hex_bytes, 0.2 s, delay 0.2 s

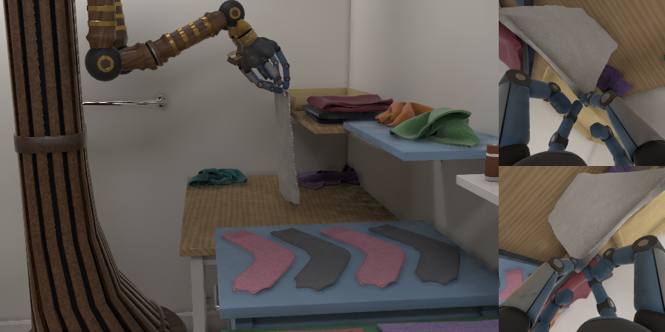R 100 120 1844, 54 82 19, 82 -56 7, 3, tips 0 -9 178, 34 0 132, 2 14 180, -34 0 133. L 81 116 2076, 58 81 -9, -82 57 -7, 1, tips 0 8 177, 34 0 132, -2 -14 180, -34 0 132. Camera 1282, 0 20 98, 100 1 0

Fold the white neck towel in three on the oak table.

7EA74D88081D7FE802FF48008008008008008008008008008008008007ED8B28807D48007FCFFF800800800800800800800800800800800800
